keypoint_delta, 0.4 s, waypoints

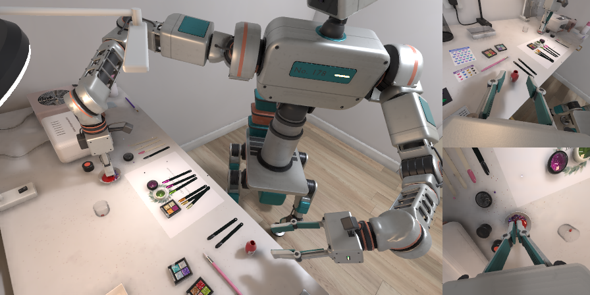R -313 601 513, 0 100 0, 52 0 -85, 4. L 211 546 272, -86 50 13, 15 0 99, 56. Camera 633, 7 66 74, 99 -11 0

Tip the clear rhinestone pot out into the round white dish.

R515490504495501509506501490
